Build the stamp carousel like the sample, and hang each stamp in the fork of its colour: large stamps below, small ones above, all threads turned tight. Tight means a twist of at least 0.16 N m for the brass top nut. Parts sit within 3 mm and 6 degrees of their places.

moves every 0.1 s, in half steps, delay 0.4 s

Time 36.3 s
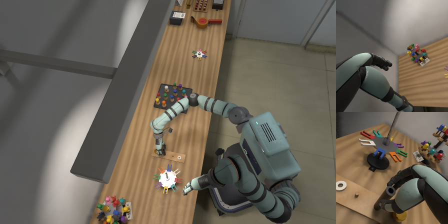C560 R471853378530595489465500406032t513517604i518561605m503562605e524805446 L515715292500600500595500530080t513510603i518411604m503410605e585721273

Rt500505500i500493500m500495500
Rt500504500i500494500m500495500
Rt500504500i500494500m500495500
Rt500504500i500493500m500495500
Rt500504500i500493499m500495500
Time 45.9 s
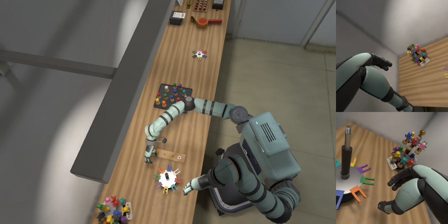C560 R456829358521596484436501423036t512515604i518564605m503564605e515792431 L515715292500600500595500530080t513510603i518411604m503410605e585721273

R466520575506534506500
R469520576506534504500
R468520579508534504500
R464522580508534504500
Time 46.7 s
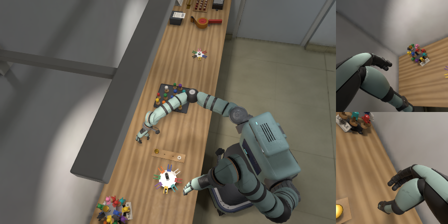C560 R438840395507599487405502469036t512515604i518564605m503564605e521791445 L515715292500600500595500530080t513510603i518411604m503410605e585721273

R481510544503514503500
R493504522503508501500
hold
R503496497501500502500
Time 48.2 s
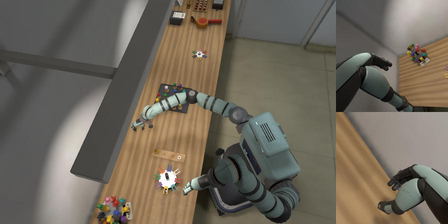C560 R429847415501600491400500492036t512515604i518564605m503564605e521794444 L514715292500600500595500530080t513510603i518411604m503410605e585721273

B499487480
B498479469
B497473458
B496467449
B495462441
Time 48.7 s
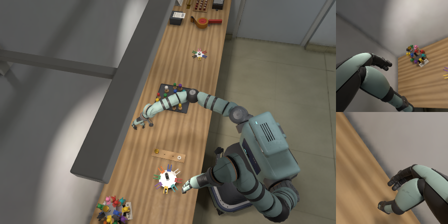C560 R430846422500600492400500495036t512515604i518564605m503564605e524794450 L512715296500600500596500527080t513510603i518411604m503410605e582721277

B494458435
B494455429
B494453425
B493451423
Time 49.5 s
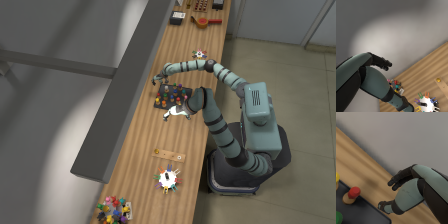C560 R463847517497600492404500529036t512515604i518564605m503564605e556794506 L497715371500600500600500493080t513510603i518411604m503410605e557721323

B494458435
B496463443
B497468451
B497474459
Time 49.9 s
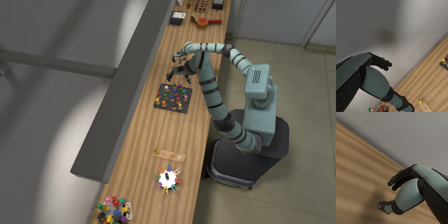C560 R508847577495600492415500553036t512515604i518564605m503564605e600794545 L503715428500600499594500467080t513510603i518411604m503410605e548721369

B498481469
B499488480
B499494491
hold
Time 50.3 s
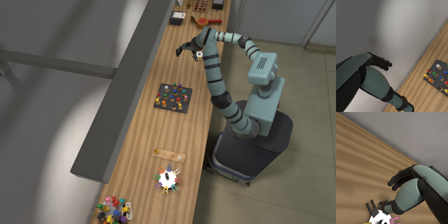C560 R541847606494600493424500565036t512515604i518564605m503564605e627794560 L514715460500600500588500453080t513510603i518411604m503410605e549721395

hold
hold
hold
hold
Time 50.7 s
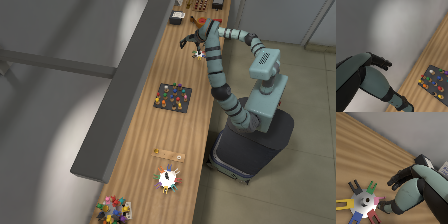C560 R550847612494600494427500568036t512515604i518564605m503564605e635794563 L517715466500600500586500449080t513510603i518411604m503410605e550721401

hold
hold
hold
hold
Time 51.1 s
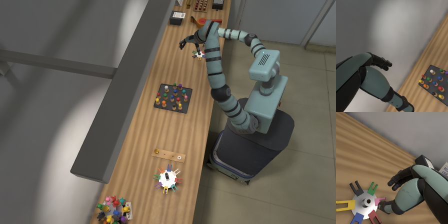C560 R550847612494600493427500568036t512515604i518564605m503564605e634794563 L517715466500600500586500450080t513510603i518411604m503410605e550721401

R496520495
R493546492
R493564492
R496568493
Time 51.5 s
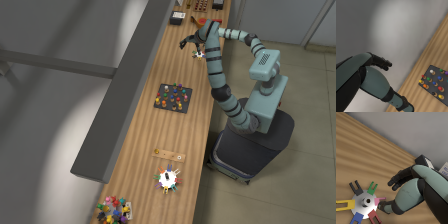C560 R550847612494600494427500568036t512515604i518564605m503564605e634794563 L517715466500600500586500450080t513510603i518411604m503410605e550721401

R498558494
R501544496
R503534497
R503526497
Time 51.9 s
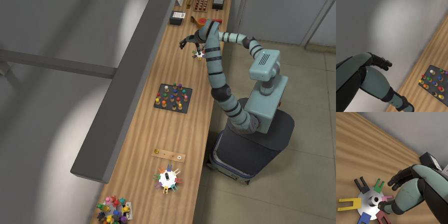C560 R548858611494600493427500568036t512515604i518564605m503564605e632799562 L517715466500600500586500450080t513510603i518411604m503410605e550721401

R501512497
hold
R501496496
hold
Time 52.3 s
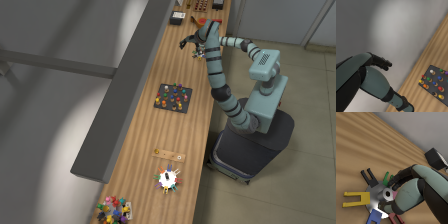C560 R548869611494600493427500568036t512515604i518564605m503564605e629805560 L517715466500600500586500450080t513510603i518411604m503410605e550721401

hold
hold
hold
R501494497
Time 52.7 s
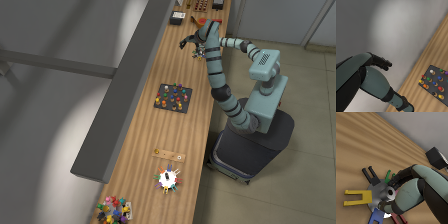C560 R548870611494600493427500568036t512515604i518564605m503564605e628806560 L517715466500600500586500450080t513510603i518411604m503410605e550721401

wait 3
Rt500506500i500495500m500495500
hold
Ri500495500m500495500
Rt500504500i500495500m500495500
Rt500504500i500495500m500495500
Rt500504500i500495500m500495500
Rt500499500i500495500m500495500
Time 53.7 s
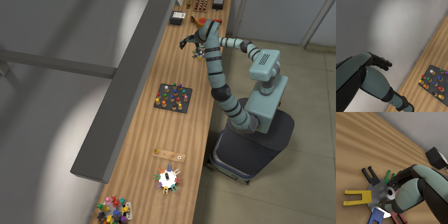C560 R548870611494600494427500568029t513519604i518560605m503560605e628806560 L517715466500600500586500450080t513510603i518411604m503410605e550721401

Ri500499500m500495500
Rm500494500
Rt500501500i500498500m500499500
Rt501508499i500494499m501499499
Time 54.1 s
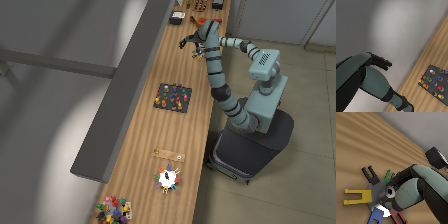C560 R548870611494600493427500568020t513522605i518555606m503554605e628806560 L517715466500600500586500450080t513510603i518411604m503410605e550721401

Rt501511497i500493498m501499498
R502482493t501509498i500495498
R499456492t501510498i499494498m500497499
R494434477500504500500t501510498i499492498
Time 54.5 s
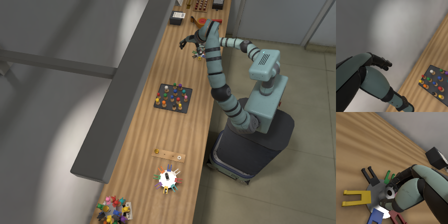C560 R548870611494600494427500568019t512520605i518553606m503550606e628806560 L517715466500600500586500450080t513510603i518411604m503410605e550721401

R486422454500508500500t501511497
R480418435502508499500t501512497i500491497m500496498e511448509
R477422425499508498500t501514496i500490496
R475426420500510500500t501515496i499489496m500495498
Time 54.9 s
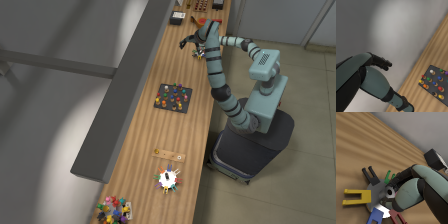C560 R548862609494600494428500569016t513523604i518553606m504551605e631802562 L517715466500600500586500450080t513510603i518411604m503410605e550721401

R472430419500512500500
R472430419498512501500
R472432419499512498500
R472434417499512498500
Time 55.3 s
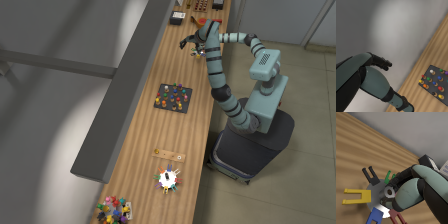C560 R543848596494600495432500573016t513523604i518552605m503550605e634793563 L517715466500600500586500450080t513510603i518411604m503410605e550721401

R471434415500510500500
R473434414500510500500
R473436414500512500500
R472436417500512500500e447460476
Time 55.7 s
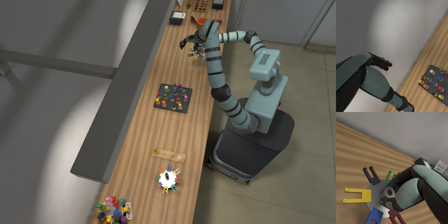C560 R537834579493600495439500579015t513523604i517552605m503550605e631786563 L517715466500600500586500450080t513510603i518411604m503410605e550721401

R472438417499510498500
R474438416499508498500
R474440418500508500500
R478448429500508500500
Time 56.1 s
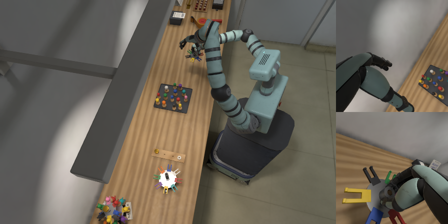C560 R531821561493600496446499584015t513523604i517552605m503550605e622780560 L517715466500600500586500450080t513510603i518411604m503410605e550721401

R484458446500506500500
R490472465
R497486484
hold
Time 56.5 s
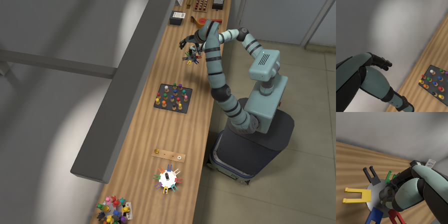C560 R524807542493600497453500588015t513523604i517552605m503550605e609769551 L517715466500600500586500450080t513510603i518411604m503410605e550721401

hold
hold
hold
hold
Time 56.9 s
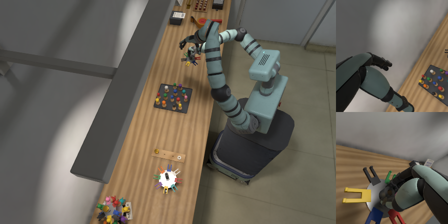C560 R523804537493600497454500589015t513523604i517552605m503550605e606766548 L516715466500600500586500450080t513510603i518411604m503410605e550721401

R502498499
hold
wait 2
B500502502
B499507510
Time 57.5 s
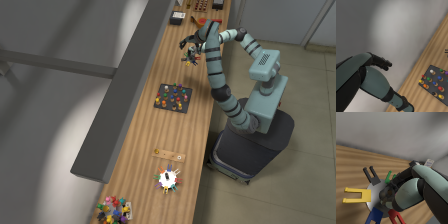C560 R523804537493600497454500589015t513523604i517552605m503550605e606766548 L517715466500600500586500450080t513510603i518411604m503410605e550721401

B498515521
B497523532
B496531541
Ri500490497m501497499 B495538550
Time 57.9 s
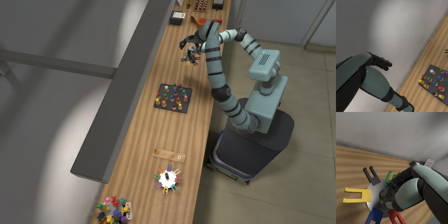C560 R522804537493600496453500588015t513523604i517552605m503550605e605766548 L516715465499600500587500450080t513510603i518411604m503410605e550721401

B494543559
B493548566
B492551570
B491554574
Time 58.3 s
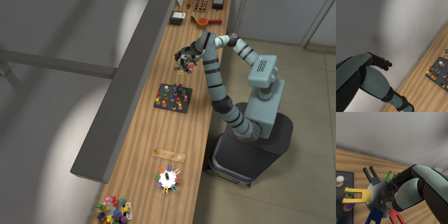C560 R507804513493600496444500583015t513523604i517552605m503550605e591766535 L509715442500600500591500460080t513510603i518411604m503410605e549721383

B491556577
B491557578
B490556577
B491554574
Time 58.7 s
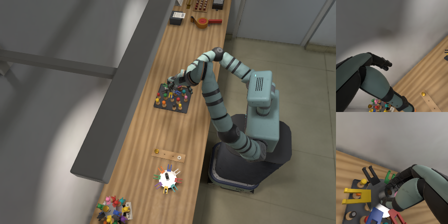C560 R485804465495600494428500570016t513523604i518552606m504550605e564766505 L501715395500600500598500479080t513510603i518411604m503410605e553721348

B492551570
B493547564
B493542557
B495537550
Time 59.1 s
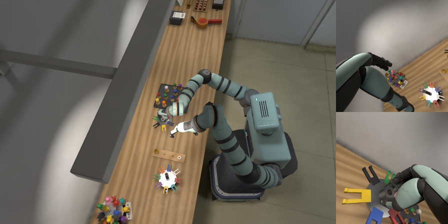C560 R473804396496600494413500548016t513523604i518552606m504550605e536766451 L507715332500600500600500506080t513510603i518411604m503410605e571721298

B496530541
B497522530
B498514519
B499506509
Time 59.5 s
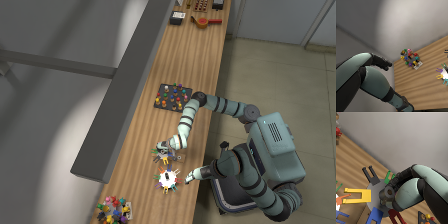C560 R474804353497600493406500534016t513523604i518552606m504550605e529766422 L519715296500600500598500522080t513510603i518411604m503410605e585721275

hold
hold
hold
hold
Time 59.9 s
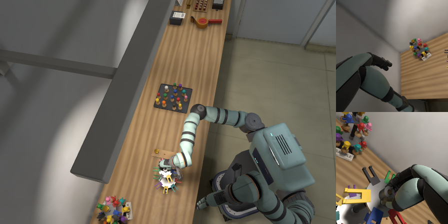C560 R478804332498600493403499526016t513523604i518552606m504550605e526766402 L527715279500600500595500530080t513510603i518411604m503410605e596721262

hold
hold
hold
hold
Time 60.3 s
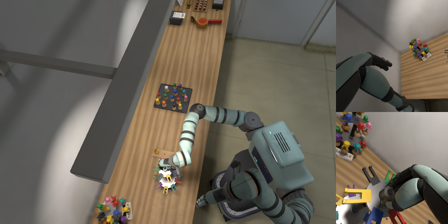C560 R477804334498600492403500526016t513523604i518552606m504550605e526766402 L526715281500600499595500530080t513510603i518411604m503410605e597721261

hold
hold
R504500499
R505504496
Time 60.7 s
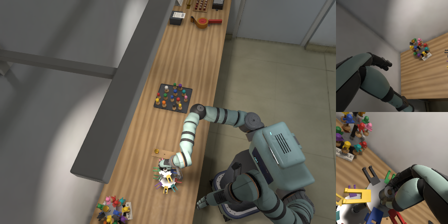C560 R478804333498600493403500526016t513523604i518552606m504550605e526766402 L526715280500600500595500530080t513510603i518411604m503410605e597721261

R505506496
R503506497
R503506497499500503500
R503508497
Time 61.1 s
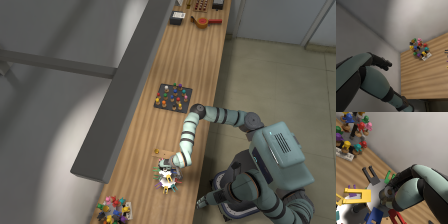C560 R478805333498600493403500526016t513523604i518552606m504550605e526767401 L526715280500600500595500530080t513510603i518411604m503410605e597721261

R504508499
R504506499
R502506499
R503508501
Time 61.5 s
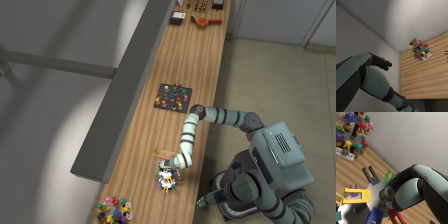C560 R478807332497600492403499526016t513523604i518552606m504550605e525768401 L526715280500600500595500530080t513510603i518411604m503410605e597721261

R503508501
R503506501
R504506499
R504508499
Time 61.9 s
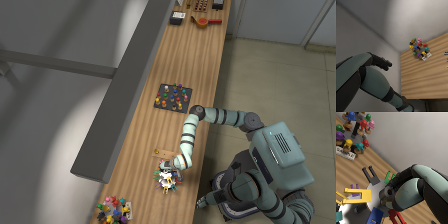C560 R478810332497600492403499526016t513523604i518552606m504550605e525769401 L526715280500600500595500530080t513510603i518411604m503410605e597721261

R503508501
R503506501
R502506499
R502504499
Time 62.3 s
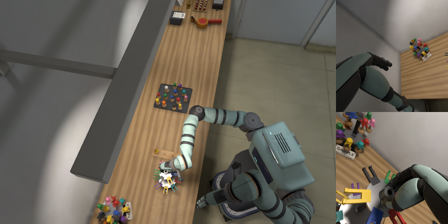C560 R478812332497600492403499526016t513523604i518552606m504550605e525770401 L526715280500600500595500530080t513510603i518411604m503410605e597721261

hold
hold
R504506501
R504518501
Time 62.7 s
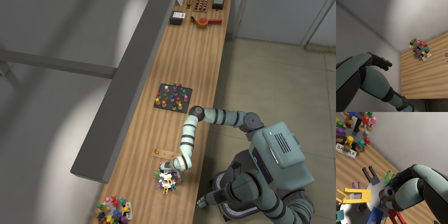C560 R478814332497600492403499526016t513523604i518552606m504550605e524771401 L526715280500600500595500530080t513510603i518411604m503410605e597721261

R504520501t502514496
R503514501
R503510501
R504508501
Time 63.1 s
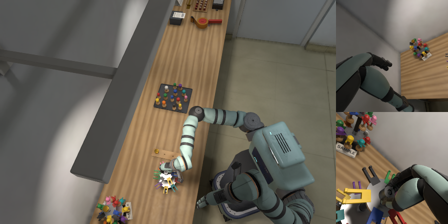C560 R478816332497600492403499526016t513523604i518552606m504550605e524772401 L526715280500600500595500530080t513510603i518411604m503410605e597721261

R504504499
hold
hold
Rt501511497i499492497
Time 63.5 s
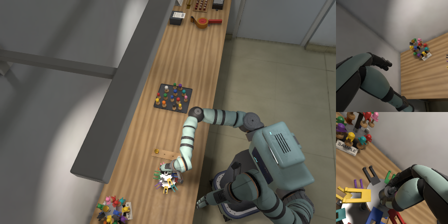C560 R478820332497600492403499526016t513523604i518552606m504550605e524774402 L526715280500600500595500530080t513510603i518411604m503410605e597721261

R503498501500502500500t500504499i500497499m500499499
Rt500499500i500501500m500501500
Rt500499500i500501500m500502500
Rt500498500i500502500m500502500
Rt500498500i500502500m500503500
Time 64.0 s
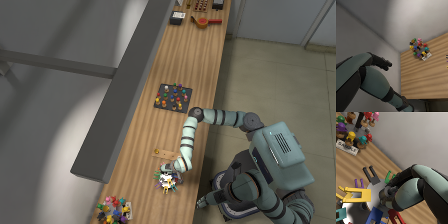C560 R478821332497600492403499526016t513523604i518553606m504550605e524775401 L526715280500600500595500530080t513510603i518411604m503410605e597721261

Rt500495500i500507500m500507500
R503492501t500491500i500510500m500512500
R503476501t500493500
R503458503500498500500t500497500
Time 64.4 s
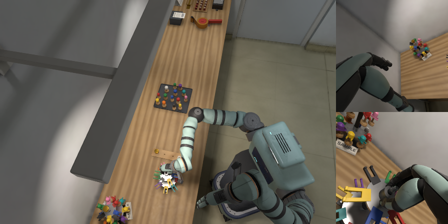C560 R478821332497600492404499526021t513521605i518555606m504553605e524775401 L526715280500600500595500530080t513510603i518411604m503410605e597721261

R501448521502498499500
R500448544
R505476570502500499500
R510510585504498499500
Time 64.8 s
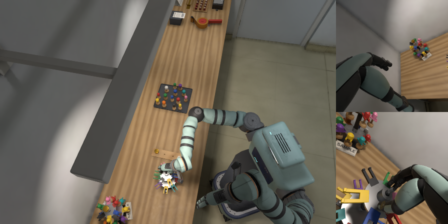C560 R478818332497600492404499526038t513513605i518564606m504564605e524774401 L526715280500600500595500530080t513510603i518411604m503410605e597721261

R516538585
R521556575503500497500
R525568561503500497500
R530574551504498499500
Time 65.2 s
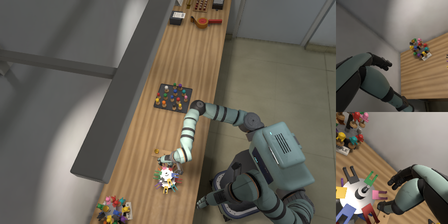C560 R479812346497600494403499525039t513514605i518565606m504565605e527770414 L526715280500600500595500530080t513510603i518411604m503410605e597721261

R534578543504498499500
R534582537504498499500
R534584533504500499500
R536584526504500499500
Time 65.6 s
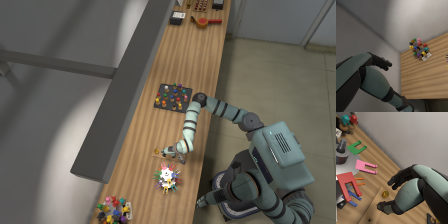C560 R483825359498600496403499524039t513514605i518565606m504565605e531774425 L526715281500600500595500530080t513510603i518411604m503410605e597721261

R537582521503498497500
R535578516
R529562511502500499500
R522544507
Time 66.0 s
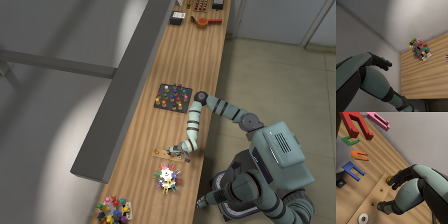C560 R490844367499600498403499523039t513514605i518565606m504565605e534782433 L526715280500600500595500530080t513510603i518411604m503410605e597721261

R511522502
hold
hold
hold
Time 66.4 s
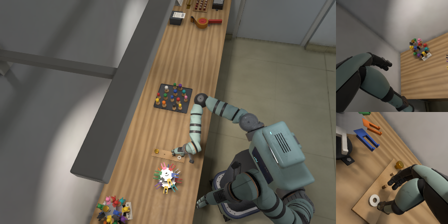C560 R496860371500600500403500523039t513514605i518565606m504565605e535790435 L526715280500600500595500530080t513510603i518411604m503410605e597721261

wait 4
R501514497
R501530497
R501534497
R504530499
